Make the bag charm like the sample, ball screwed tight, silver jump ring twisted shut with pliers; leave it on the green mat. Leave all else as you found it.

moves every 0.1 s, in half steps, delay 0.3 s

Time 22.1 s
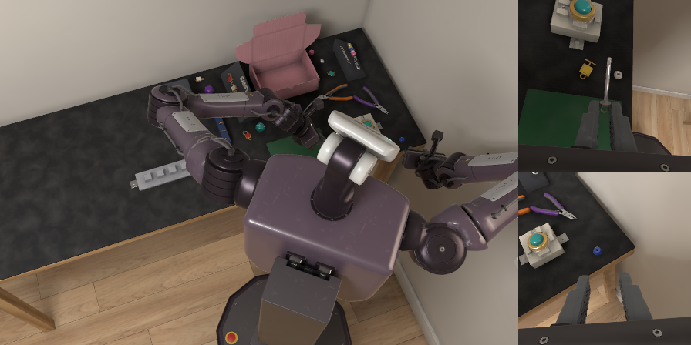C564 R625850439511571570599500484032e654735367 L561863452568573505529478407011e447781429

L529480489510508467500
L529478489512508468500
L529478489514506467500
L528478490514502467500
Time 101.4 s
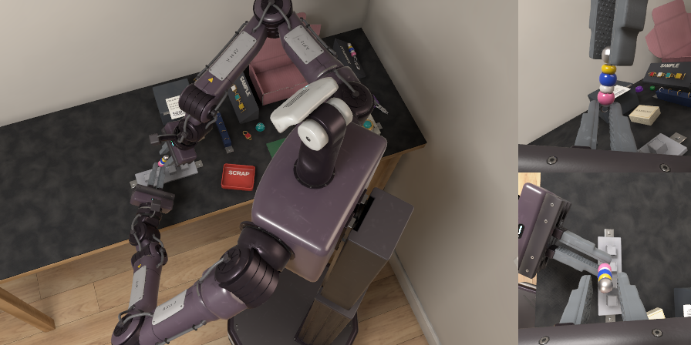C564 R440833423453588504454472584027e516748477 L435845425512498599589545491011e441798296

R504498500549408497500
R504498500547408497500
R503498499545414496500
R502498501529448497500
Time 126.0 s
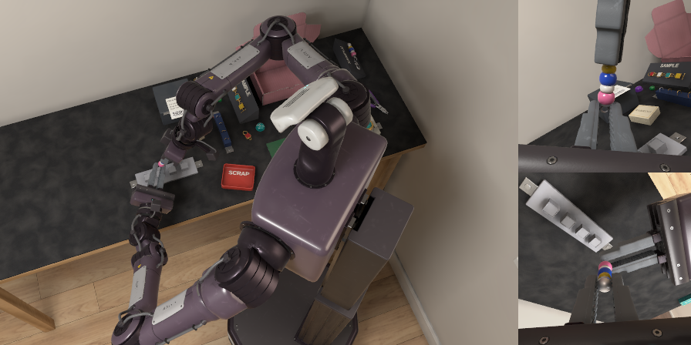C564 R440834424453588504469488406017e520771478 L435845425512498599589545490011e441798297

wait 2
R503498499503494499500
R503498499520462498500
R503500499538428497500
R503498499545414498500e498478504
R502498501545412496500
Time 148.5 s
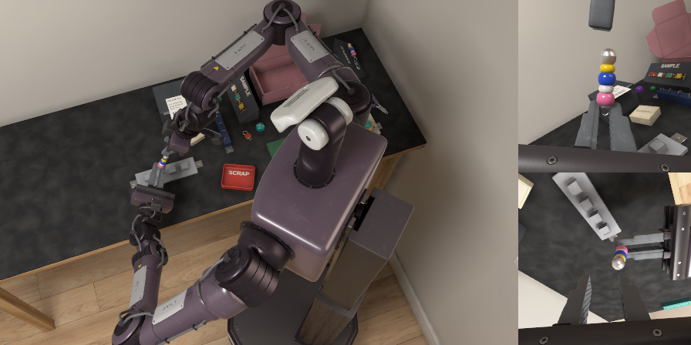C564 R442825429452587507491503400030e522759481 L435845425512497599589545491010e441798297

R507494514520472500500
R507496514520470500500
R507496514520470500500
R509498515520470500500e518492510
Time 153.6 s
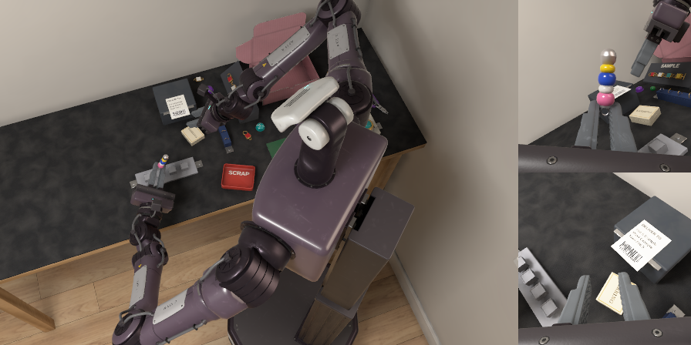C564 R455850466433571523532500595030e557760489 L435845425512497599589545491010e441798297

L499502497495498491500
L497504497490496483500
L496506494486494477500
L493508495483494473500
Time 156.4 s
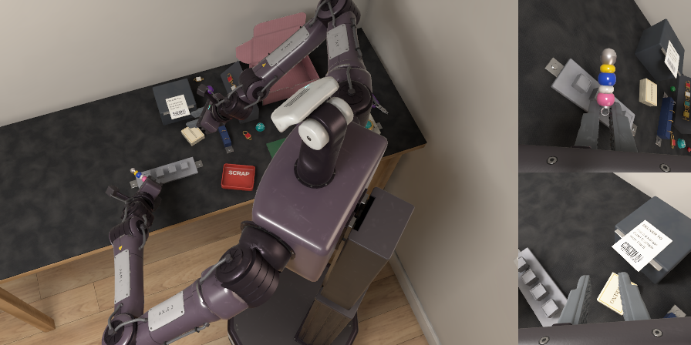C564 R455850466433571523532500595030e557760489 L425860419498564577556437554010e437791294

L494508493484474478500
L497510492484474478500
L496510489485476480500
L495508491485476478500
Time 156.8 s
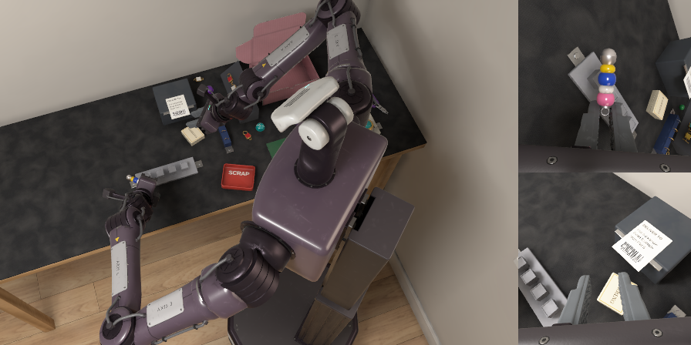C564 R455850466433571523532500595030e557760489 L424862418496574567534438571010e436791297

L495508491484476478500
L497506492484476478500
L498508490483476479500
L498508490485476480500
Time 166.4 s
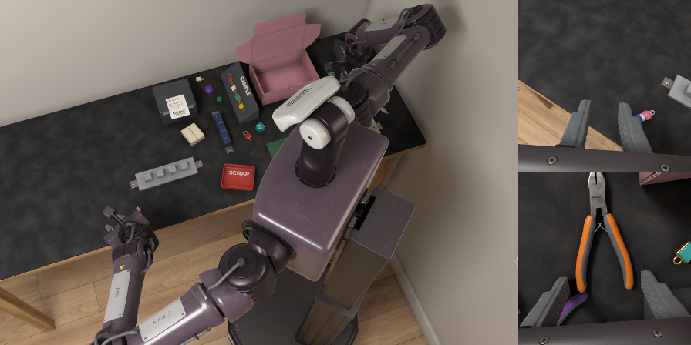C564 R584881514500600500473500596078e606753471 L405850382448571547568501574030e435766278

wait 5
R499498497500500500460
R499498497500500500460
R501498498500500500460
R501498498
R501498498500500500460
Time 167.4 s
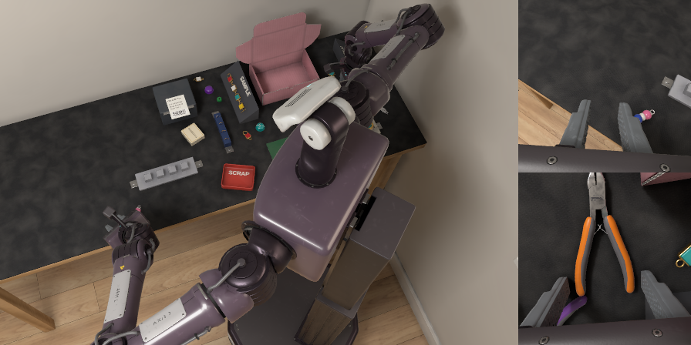C564 R584882514500600500473500596078e605753472 L405850382448571547568501574030e435766278

R501498498500500500490
R501498498500500500490
R501498498502500501490
R501498498502500501490
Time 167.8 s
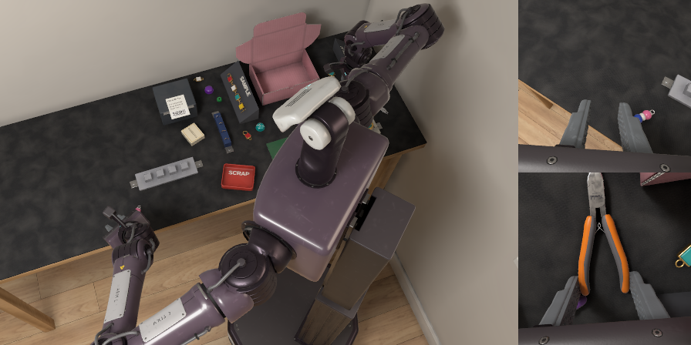C564 R584882514500600500473501596053e605753472 L405850382448571547568501574030e435766278

R502498496
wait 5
R497492497502502505500
R493486495506502511500
R492482494510504517500
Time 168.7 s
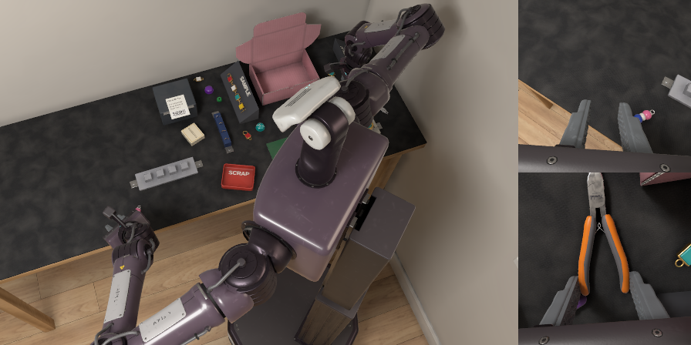C564 R584882514500600500473500596053e605753471 L405850382448571547568501574030e435766278

R492478494512504523500e525478474
R490472493512506527500e530476465
R488468493515506531500e533478460
R485466494517506531500e527474462
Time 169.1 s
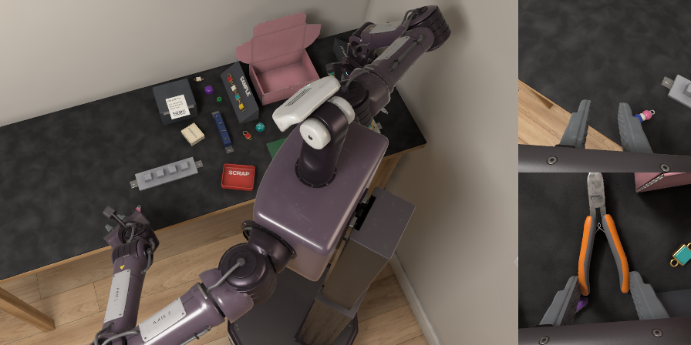C564 R582880513493600504475494597053e609751468 L405850382448571547568501574030e435766278

R487464494516508533500
R487464494516508533500
R486464492518506534500
R484464491518506534500
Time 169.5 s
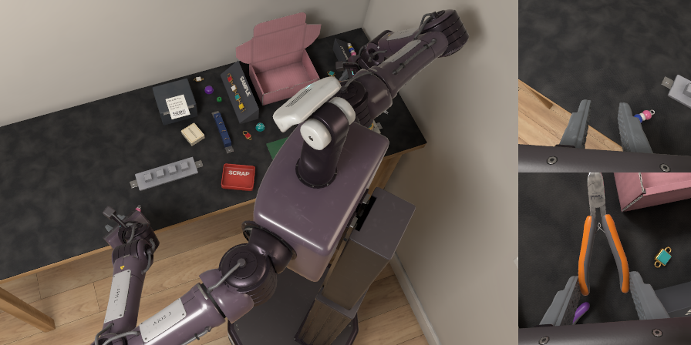C564 R579872512469593518484476596053e617745457 L405850382448571547568501574030e435766278

R479464489517506531500
R461470479511506520500e522512459
R438478467506506511500e515504471
R421484457502504505500e503494493
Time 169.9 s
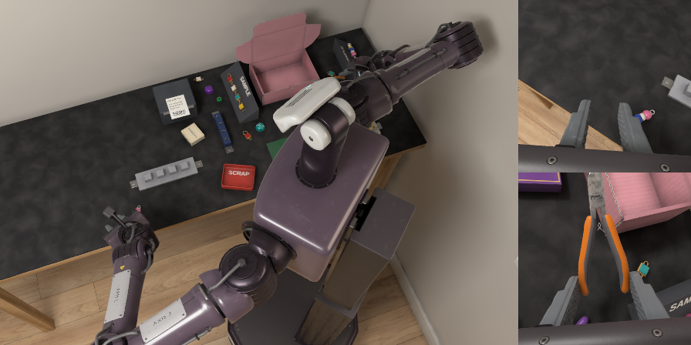C564 R576865511448579531497461592053e623745447 L405850382448571547568501574030e435766278

R410486452501502503500e490486518
R405486452500502500500e485486529
R408486451500504500500e478488541
R408486451e466488559
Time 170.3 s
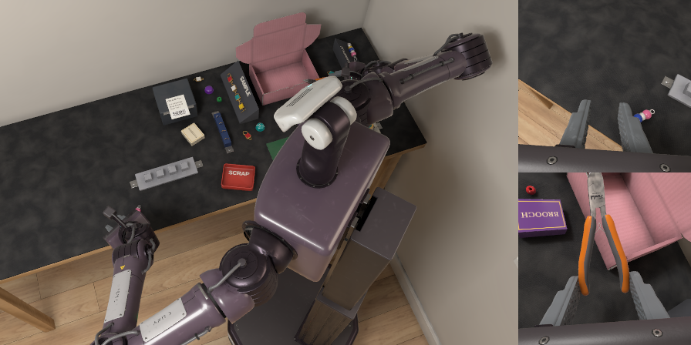C564 R561860504443573537504457590053e624745445 L405851382448571547568501574030e435766279

R409488449499504502500e454494572
R407488449e453504569
R407486449500504500500e451518564
R406486451e453528558
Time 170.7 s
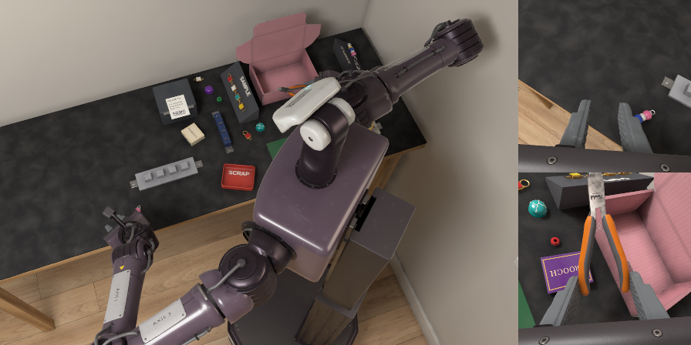C564 R542858494444574538505457590053e619743453 L405850382448571547568501574030e435766278

R406486451500504500500
R408486451
R409486449502504501500
R408488451
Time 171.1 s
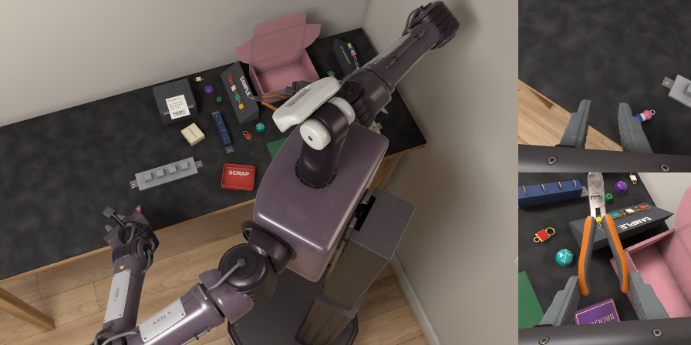C564 R521855484445574539508458590053e609746467 L405851382448571547568501574030e435766278

R408486451499504502500
R410488452
R410488452500502500500
R417488455500504500500e390538528
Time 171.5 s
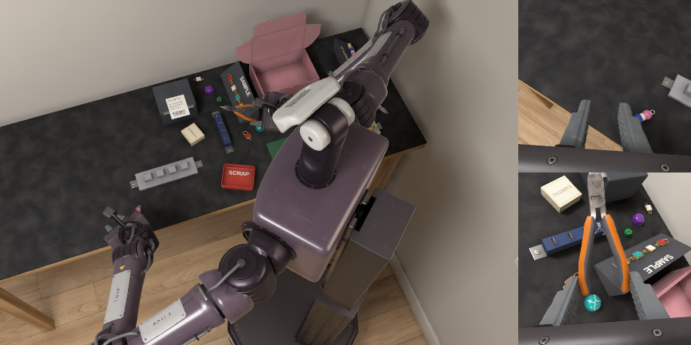C564 R500853473446573541511457590053e595758479 L405850382448571547568501574030e435766278

R426488459e393544515
R435490463500502500500e409558500
R446492468500504500500
R455492474
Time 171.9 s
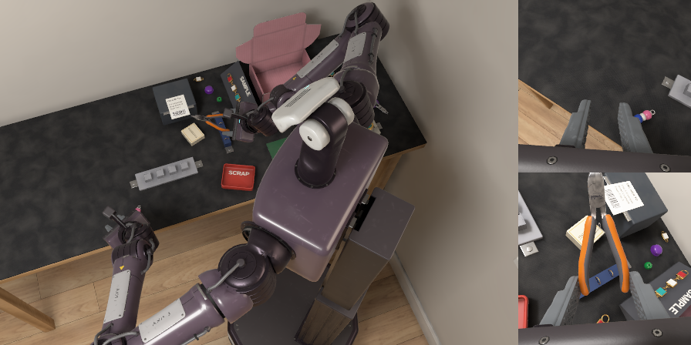C564 R480850463447573542513458590053e573768486 L405850382448571547568501574030e435766278

R463494480
R480496487500502500500
hold
hold
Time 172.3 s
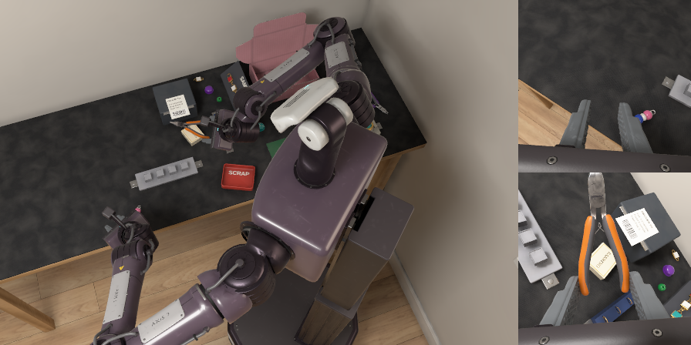C564 R466848455448573543515458589053e556781485 L405851382448571547568501574030e436766278

hold
R502498501
hold
B500501499
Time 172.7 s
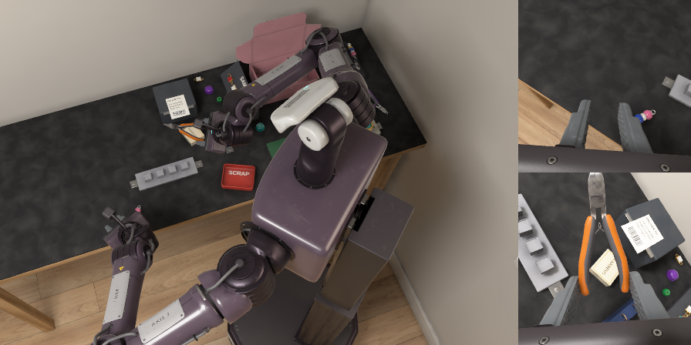C564 R463848454448573544516458589053e552786483 L405851382448571548568500574030e436766278

B500503494
B500506486
B501510479
B501513472
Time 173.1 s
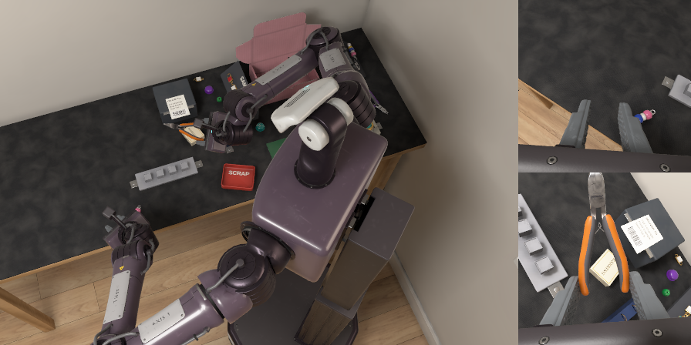C564 R463848454448573544516458589053e553786482 L405851382448571548568501573030e435766278

B501517465
B501520458
R502498496 B502523451
B502525446
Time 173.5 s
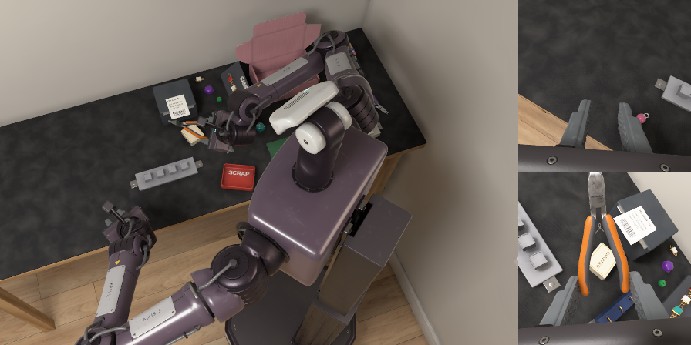C564 R468848456452573548523458588053e560786476 L405850388452571551573501568030e425766283

B502527441
B503529436
B503532431
B503534428
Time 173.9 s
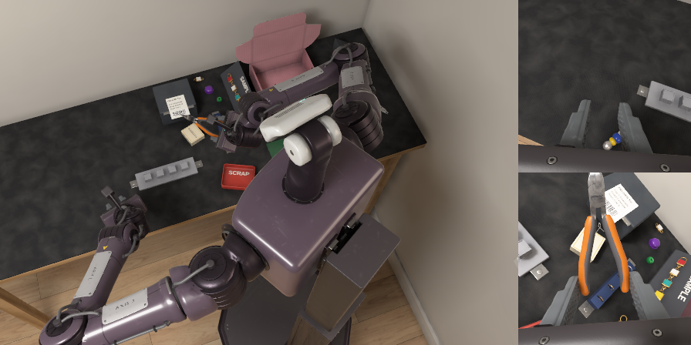C564 R478848458460573555536458583053e573786463 L405850401460571558583501556030e408766295

B504535425
B504536423
B504537420
B504537419
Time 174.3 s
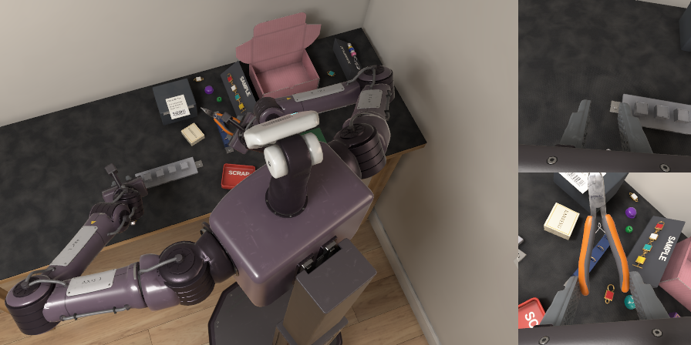C564 R490848458471573561551458575053e583786448 L408850416472571565592501539030e393766309

B504537419
B504537420
B504537420
B504536422
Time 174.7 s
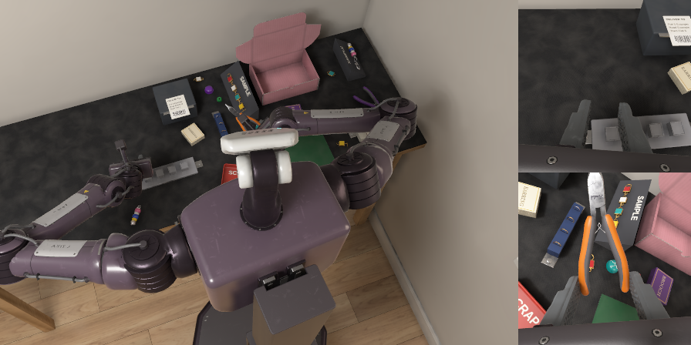C564 R508848454489573567570458558053e595786415 L417851437491571570599500512030e372766342

B504535424
B504534427
B503532430
B503530435
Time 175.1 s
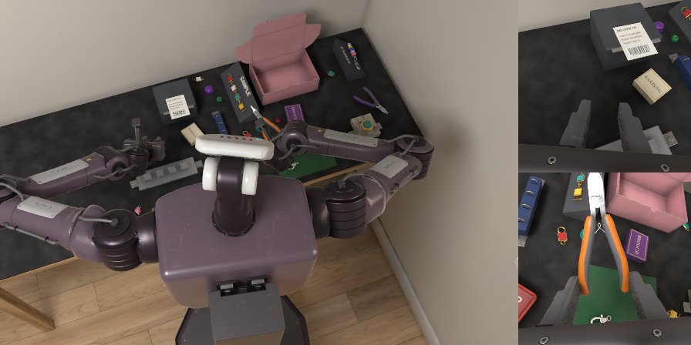C564 R522848447505573568582458539053e598786388 L430851453508571570599500488030e363766371

R501498498500500500500 B502528440
B502526445
B502523451
B502520457
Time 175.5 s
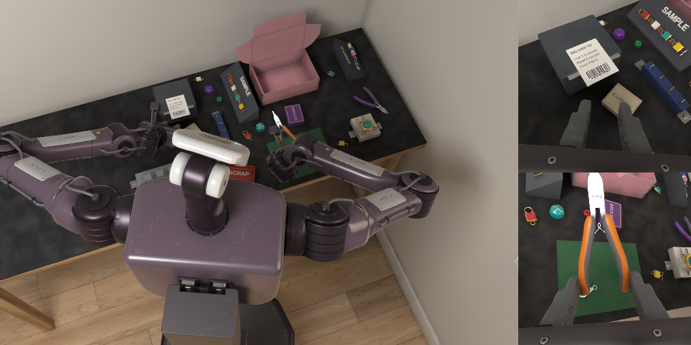C564 R532848440518573566588458523053e595786371 L442851462522571567595500469030e361766391

B501517463
B500514470
B500510477
B501507485
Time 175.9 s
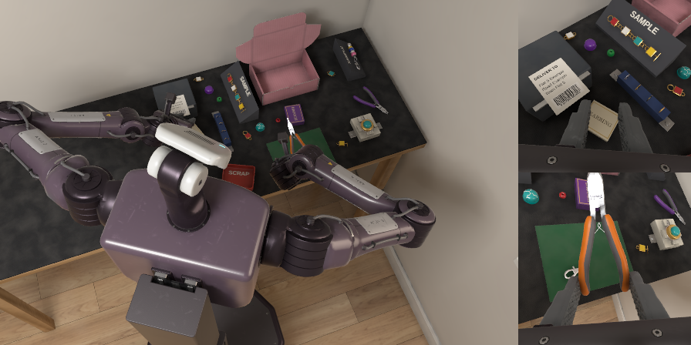C564 R539848431529573561590458508053e589786351 L454851469533571562588500453030e363766414

R502498496 B500504492
hold
hold
hold
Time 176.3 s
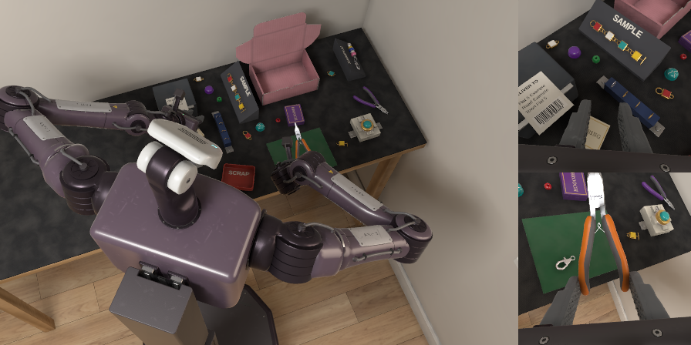C564 R541848428533573559591458502053e587786346 L459850470536571560585500448030e364766420

R484502491500498500500 L504504502497504507484
R466506483500496500500 L508512508492510514500
R449510476500494500500 L512518512489514519500
R437514468500490500500 L513520514486518522500
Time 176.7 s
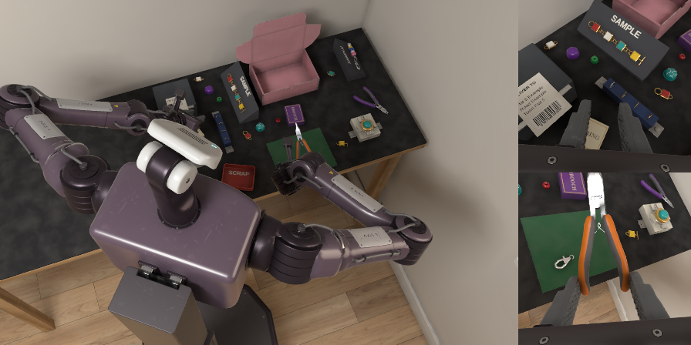C564 R541848428533573559591458502053e587786346 L460850470537571560585501448030e364766421

R423516462500488500500 L511520514484518526500
R412518456500488500500 L512518512484518526500
R407520453502488501500 L512518512483520523500
R404520454502488501500 L514520513483522523500
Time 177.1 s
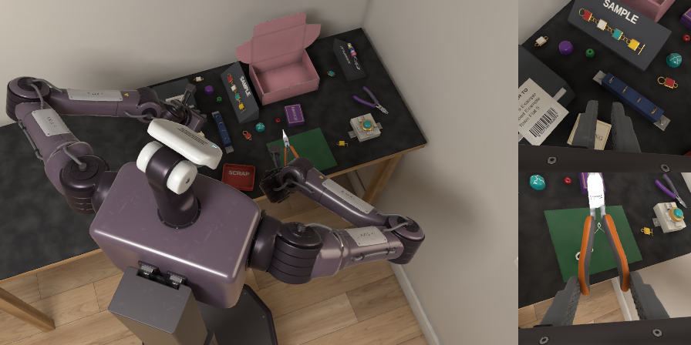C564 R529851422529574561590458507053e582793349 L462855474531582549577508437014e374765429

R406522455500488500500 L513520514482522521500
R407524453500486500500 L514520513482520521500
R405520452500486500500 L512518512482520521500
R407520453500486500500 L512518512482522521500
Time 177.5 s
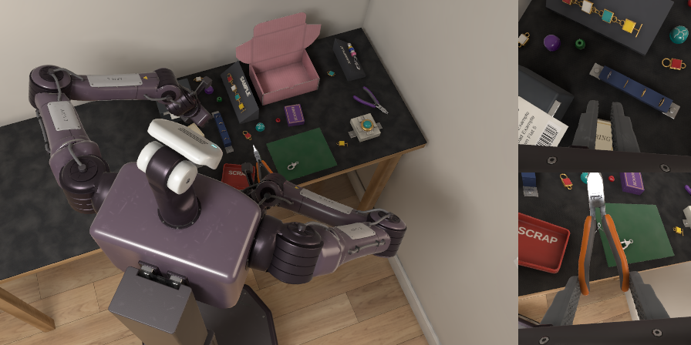C564 R508856412523573564589458515053e573802356 L465860477521592533564512424014e386764435

R412522456497488501500 L512516512481522518500
R425524463493488501500 L512516512482522516500
R454528476481490503500 L511514509484520513500
R483530488472492505500 L510512507486516511500
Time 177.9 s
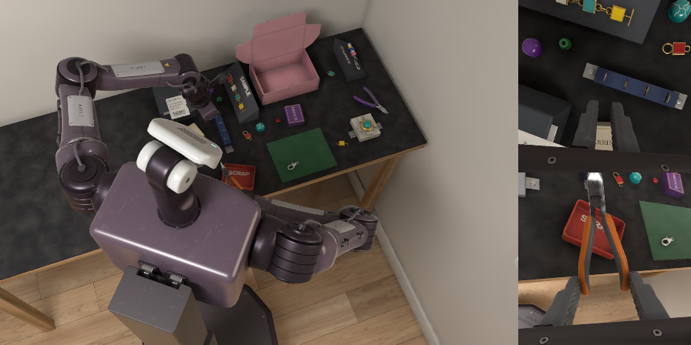C564 R487861402517573566587458525053e559811361 L468865481511598517549509413014e402764440

R499530493466492507500 L508510506489512510500
R502530494465492506500 L507506503491510507500
R500530496465492505500 L504500500496506505500
R498528495467494505500 L499498497499502502500
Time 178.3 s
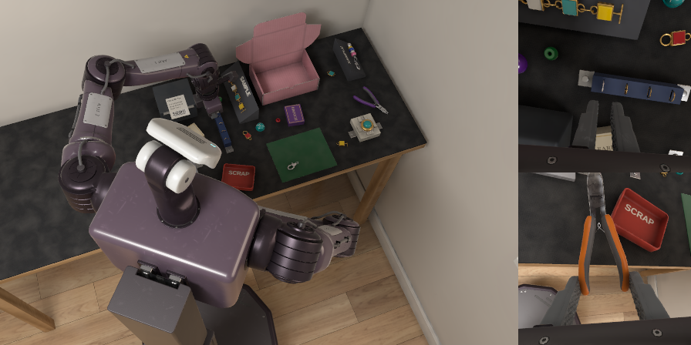C564 R478867398512582556586463536053e555816357 L470868483504600505537503407014e414765441

R497524497470494504500
R500524496472494503500
R503522497475496502500
R503518497477496503500
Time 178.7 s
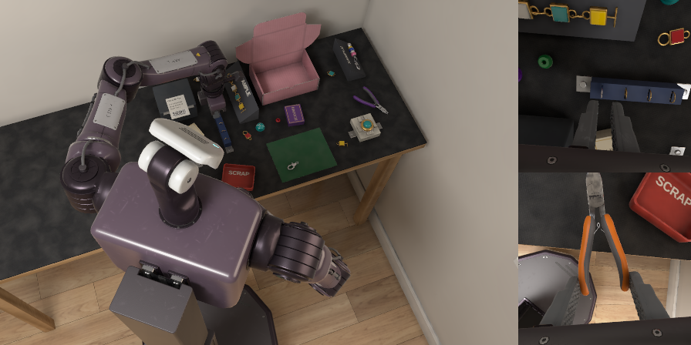C564 R479874397505595532585479549053e544826334 L472869484500600500532500405014e421766440

R502514496480496502500
R501512494484496502500
R500510496488498502500
R501506498491498500500
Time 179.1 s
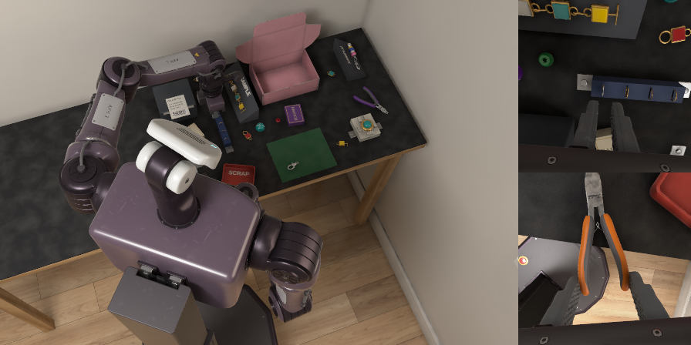C564 R479880397501600509583494556053e517830322 L471869484500600500532500405014e421766440

R501502498
hold
hold
hold
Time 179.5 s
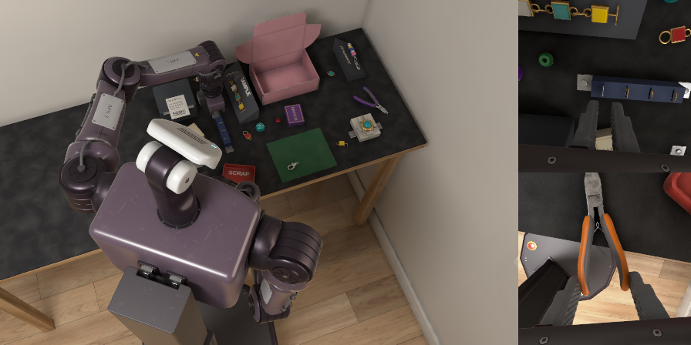C564 R479882396500600500582500558053e510829322 L471869484500600500532500405014e421766440

hold
hold
L503496497
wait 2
L500498496
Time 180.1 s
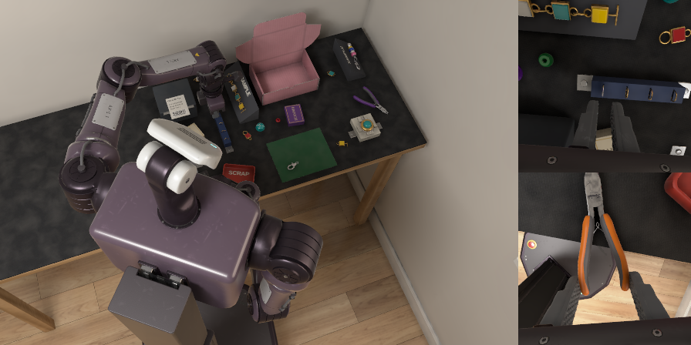C564 R479882396500600501582499558053e510829322 L471869484500600500532500405014e421766440

hold
R501500498500500500517
hold
hold
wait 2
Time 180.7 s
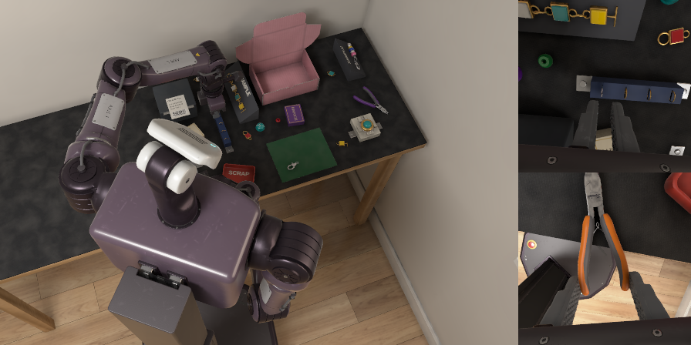C564 R479882396500600501582499558053e511829322 L471868484500600500532500405014e421766440

hold
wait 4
R499500497501500503500
R500502500511500509500
R498502504524500515500
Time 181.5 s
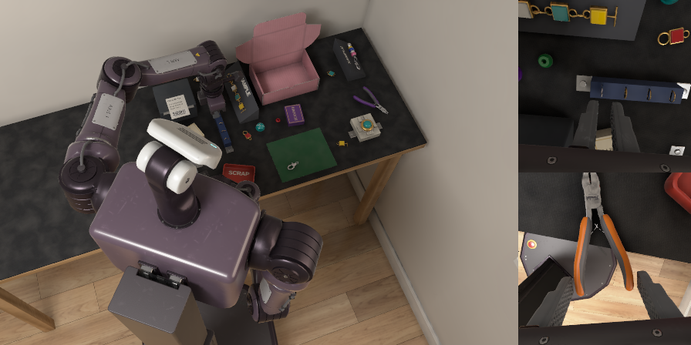C564 R479882396500600500582499558070e510829322 L471868484500600500532500405014e421766440

R498502504529500519500e673490527
R500504500526500520500
R499504497526500520500
R498504499527500523500
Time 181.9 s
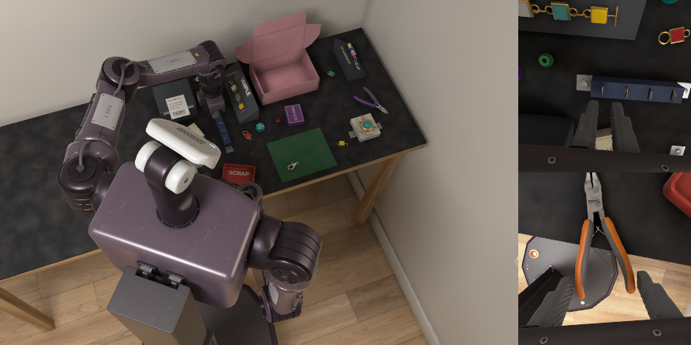C564 R478882397494599510582499558070e523830322 L471868484500600500532500405014e421766440

R497502501529500523500
R497500501529500519500
R500498500518500510500
hold
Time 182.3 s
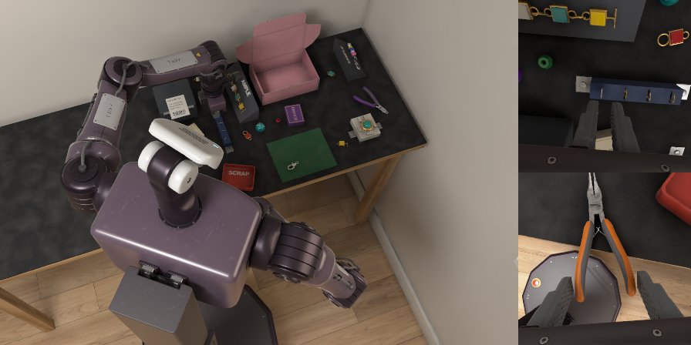C564 R478883398478592531582500557070e564817330 L472868484500600500532500405014e421766440

R500500500502500501500
hold
R499500497
L499500497
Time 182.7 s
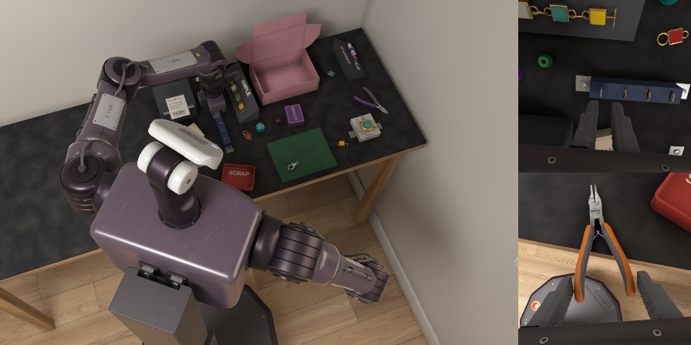C564 R478883398472587541582500557070e568813330 L472868484500600500532500405014e421766440

L498508499
L495518502
L495522502
L497522501
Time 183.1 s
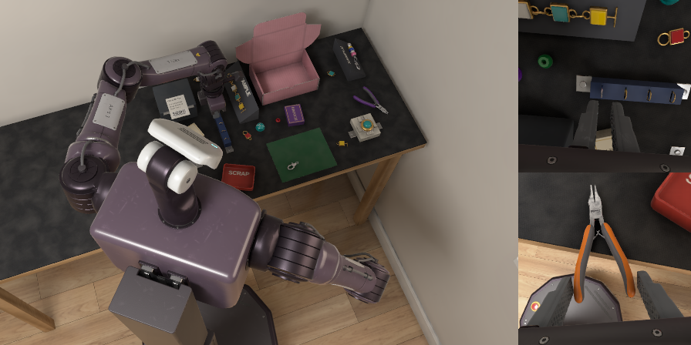C564 R478883398472587541582500557070e568813330 L472869484500600500532500405014e421767440

L498520499
L499514497
L499506497
hold
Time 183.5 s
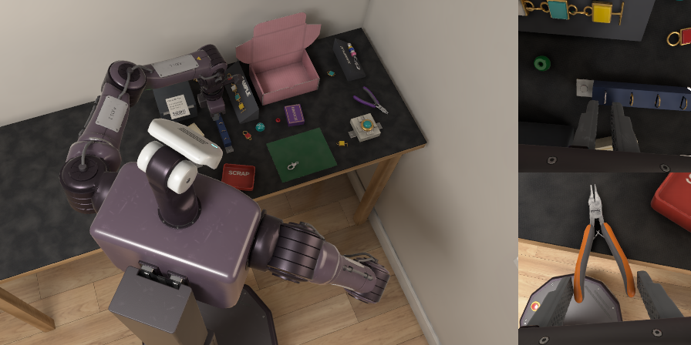C564 R478883398472587541582500557070e568813330 L471874485500600500532500405014e423769440

hold
L499498497500500500486
hold
hold
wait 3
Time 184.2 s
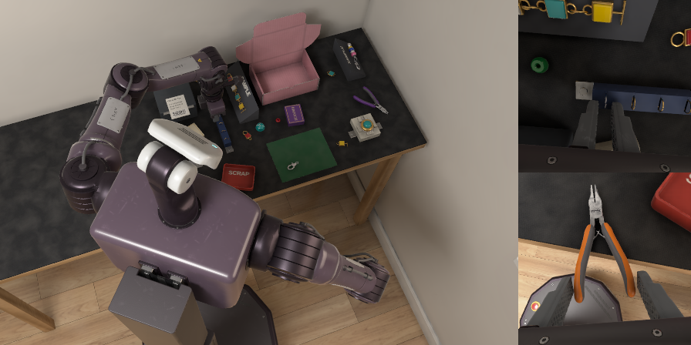C564 R478883398472587541582500557070e568813330 L471876485500600500532500405014e424770439

hold
hold
L497480492500502500500
L494464484500508500500
L490472467500520500500
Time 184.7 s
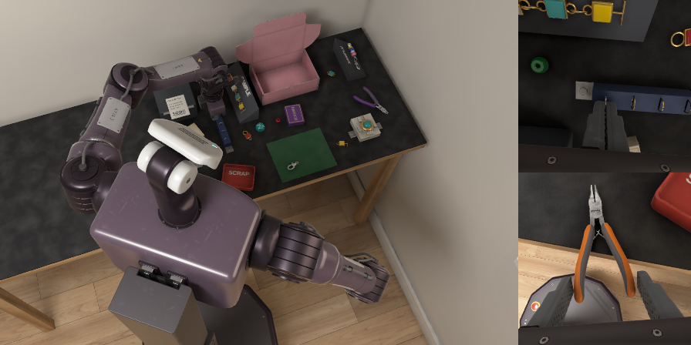C564 R478883398472587541582500557070e568813330 L471876485500600500532500405000e424770439

L484490452500530500500
L483498445500536500500
L483498445500536500500
L484500445500536500500
